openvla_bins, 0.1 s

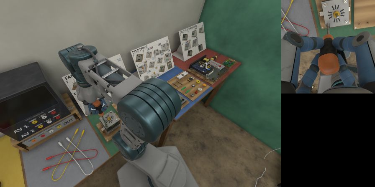R -196 65 574, 0 66 75, 97 18 -17, 29, tips 0 -24 157, 24 0 157, 0 24 157, -21 0 156. Base. Camera 1562, 0 -66 -75

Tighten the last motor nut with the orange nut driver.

128 127 127 128 128 128 22 128 129 127 126 128 127 128 126 127 130 128 127 128 128 128
